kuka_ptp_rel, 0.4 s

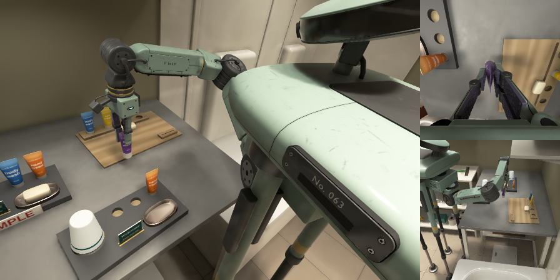R joints 11 111 -72 109 -64 99 -9, 509 320 973, 1 0 -100, 93 37 1, 15. Torso joints 589. Base. Camera -92 371 1408, 70 -41 -58, -40 -90 14

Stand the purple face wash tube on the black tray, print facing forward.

PTP_REL {A1 -8.10, A2 2.11, A3 0.91, A4 5.52, A5 2.93, A6 -2.78, A7 13.66}
GRIP(10.2)
SET_torso({t1 -0.9})
